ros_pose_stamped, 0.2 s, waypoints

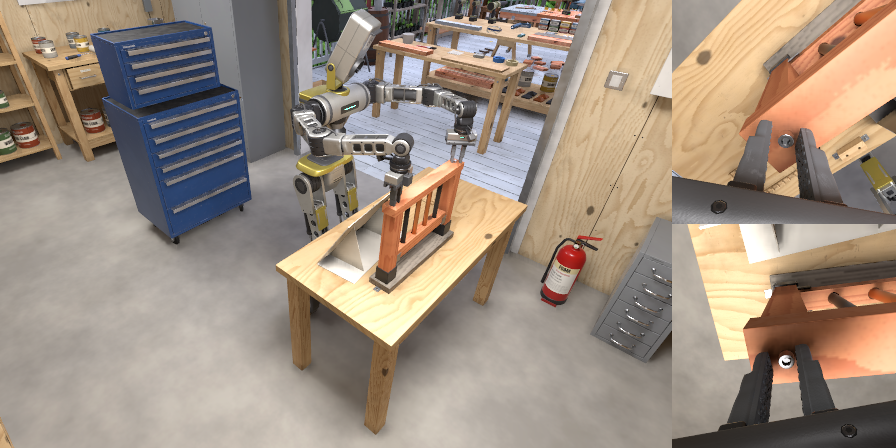R 574 -294 1096, 0 -1 -100, -11 99 -1, 22. L 576 127 1098, 0 1 -100, -80 -60 -1, 22. Base. Camera 1201 -1310 1860, -53 60 -59, 74 67 2
right_pose: {position: {x: 0.5736, y: -0.2940, z: 1.0958}, orientation: {x: 0.056, y: -0.998, z: 0.007, w: 0.003}}
right_gripper: {position: 0.0215}
left_pose: {position: {x: 0.5764, y: 0.1271, z: 1.0978}, orientation: {x: -0.895, y: 0.447, z: 0.001, w: 0.006}}
left_gripper: {position: 0.0223}
base: {forward: 0.0000, left: 0.0000, turn_left: 0.000}

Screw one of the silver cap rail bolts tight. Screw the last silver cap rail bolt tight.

right_pose: {position: {x: 0.5736, y: -0.2938, z: 1.0956}, orientation: {x: 0.057, y: -0.998, z: 0.007, w: 0.002}}
left_pose: {position: {x: 0.5761, y: 0.1266, z: 1.0981}, orientation: {x: -0.895, y: 0.445, z: 0.001, w: 0.006}}
base: {forward: -0.0002, left: 0.0000, turn_left: 0.000}
